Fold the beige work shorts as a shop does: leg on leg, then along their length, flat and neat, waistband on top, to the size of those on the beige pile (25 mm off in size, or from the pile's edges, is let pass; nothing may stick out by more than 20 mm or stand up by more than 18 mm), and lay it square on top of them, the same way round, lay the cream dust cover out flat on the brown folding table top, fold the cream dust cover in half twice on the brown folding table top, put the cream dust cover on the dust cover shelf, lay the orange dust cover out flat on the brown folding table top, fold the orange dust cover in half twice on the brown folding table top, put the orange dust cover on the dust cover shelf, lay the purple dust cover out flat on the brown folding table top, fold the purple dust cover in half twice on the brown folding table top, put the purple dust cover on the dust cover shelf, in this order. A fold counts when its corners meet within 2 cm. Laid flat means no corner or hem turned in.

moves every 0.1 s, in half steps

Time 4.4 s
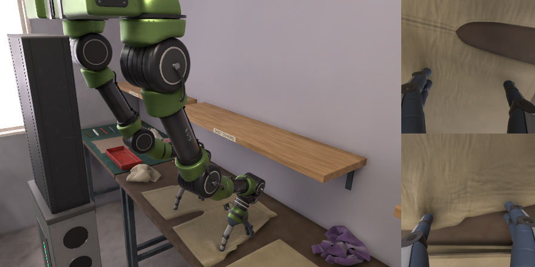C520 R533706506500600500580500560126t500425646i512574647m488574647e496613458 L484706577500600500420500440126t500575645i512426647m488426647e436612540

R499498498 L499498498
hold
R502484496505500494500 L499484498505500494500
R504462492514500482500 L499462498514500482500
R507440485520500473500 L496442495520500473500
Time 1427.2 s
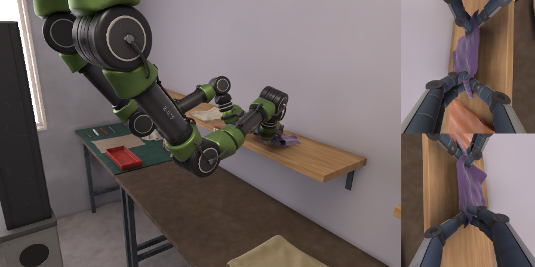C520 R569609534539555573550420533000t500494645i512506647m488508646e493589445 L553609558583555508450580467000t500505646i512492648m488493648e441589524

R483528483498500504500 L479530488
R481528484 L479528488498498504500
R486520488 L484520492
R491512491 L489512495
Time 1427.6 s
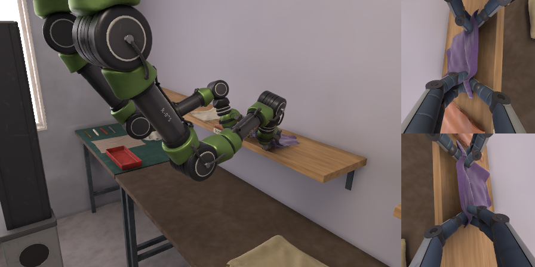C520 R567613532539556573551421534000t500494645i512506647m488508646e491591443 L551613557582557508449579466000t500505646i512492648m488493648e438591523

L493506497500500500500
L494504499
hold
hold
R500498497498502501500t500522487m500484492 L496496501500500503500t500476486m500520490
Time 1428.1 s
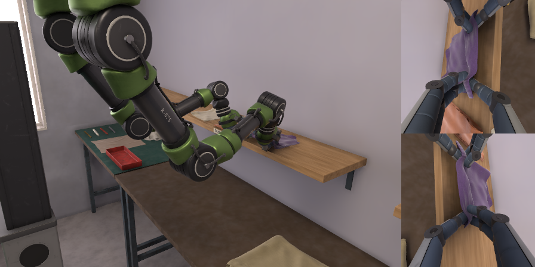C520 R567613532538556573551421534000t500494645i512506647m488508646e491591442 L551613556582557508449579466000t500505646i512492648m488493648e438591523

R502494499498502504500t500514491i500488493m500491495 L498492501498500504500t500485491i500513493m500513493
R504492499496502505500t500498498i500503498m500503499 L500490503496500505500t500502497i500499497m500498497
R503490498496500505500t500486500i500513499m500511500 L500490503496500505500t500515500i500490499m500488499
R496492495t500484501i500514500m500512501 L494492499t500517500i500488499m500487499
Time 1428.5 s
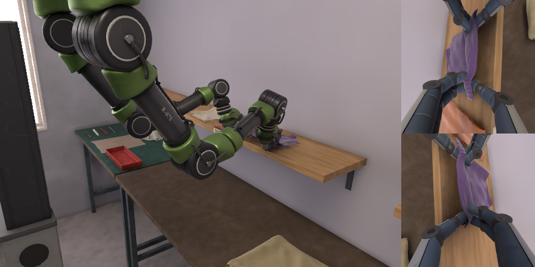C520 R567612532538558572553423535003t500491644i512510646m488511645e492590444 L551612557581558507447577465002t500509644i512489646m488490646e439590524

R486496491i500512501 L487496492t500515501m500488501
R479500488498500501500t500495501i500505501 L479498485t500506500m500495500
R477500485 L477500482t500501500i500498500
R477498485 L477498482
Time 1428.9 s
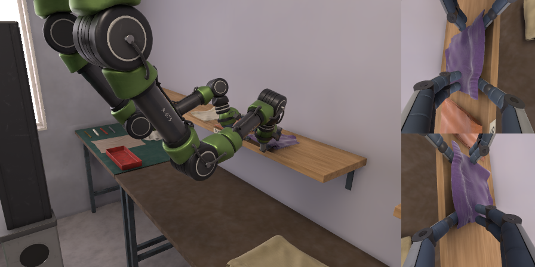C520 R565612531537559572554423535025t500478646i512520647m488520646e491591443 L549612556580559507446577465025t500522645i512480646m488480646e438591523

R475500483 L475500483
R472498481 L474498482
R468494479 L470494480
R464490477 L465492476
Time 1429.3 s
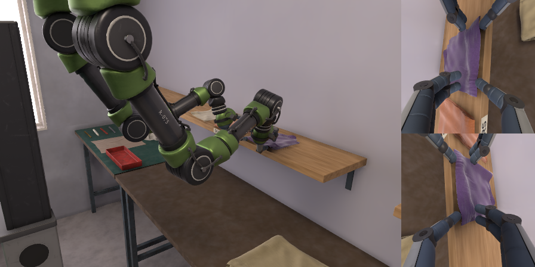C520 R561612528537559571554424536025t500478646i512520647m488520646e488593440 L545612553580559507446577465025t500522645i512479646m488480646e435593521

R464490477 L464490477
R473492483 L472492481
hold
hold
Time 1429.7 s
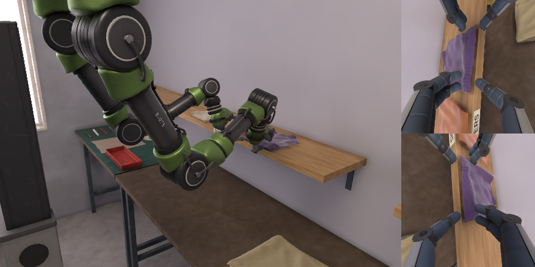C520 R557611525537559571554423535025t500478646i512520647m488520646e485595438 L540611550580559507446577465025t500522645i512479646m488480646e431595519

L497498500
hold
L497498500
hold
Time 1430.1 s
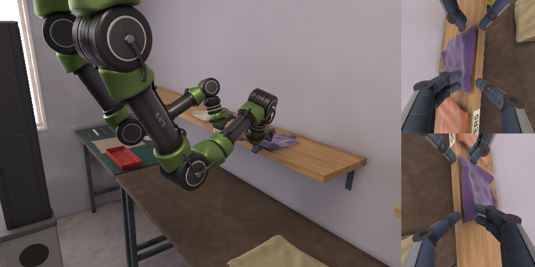C520 R557611526537559571554424536025t500478646i512520647m488520646e485595438 L541611550580559507446577465025t500522645i512479646m488480646e431595519

hold
R495496496 L496498498
L495498496
L496498498
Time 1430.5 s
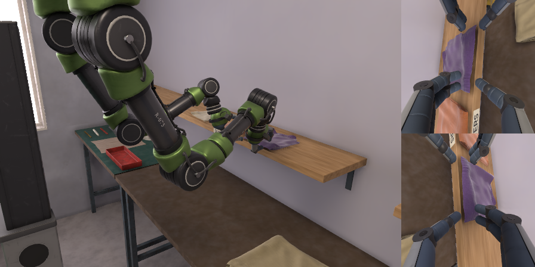C520 R557611525537559572554424535025t500478646i512520647m488520646e485595438 L540610550580559507446577465025t500522645i512479646m488480646e431595519

R496498498 L496498498
hold
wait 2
R508480497502500496500 L506478495502500496500
R518460494505500494500 L517460493505500494500
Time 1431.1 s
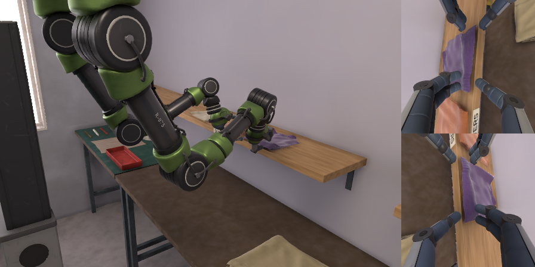C520 R557610525537559572554423535025t500478646i512520647m488520646e485595438 L540610550581559507447577465025t500522645i512479646m488480646e431595519

R527444493506500491500 L526444491506500491500
R531440492507500490500 L531440495506500491500
R539442506 L539442506506500491500
R547448520505500494500 L548446522
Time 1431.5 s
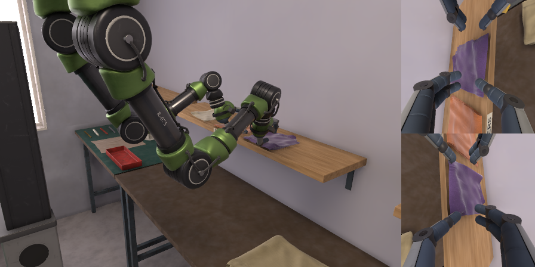C520 R562602525540555573550420533025t500478646i512520647m488520646e488594439 L545601549583555508450580468025t500522645i512479646m488480646e435593520

R555452534504500495500 L555452532504500495500
R558454539 L558454539
R561456540502500496500 L559456541502498496500
R561456540502500496500 L561456543502500496500
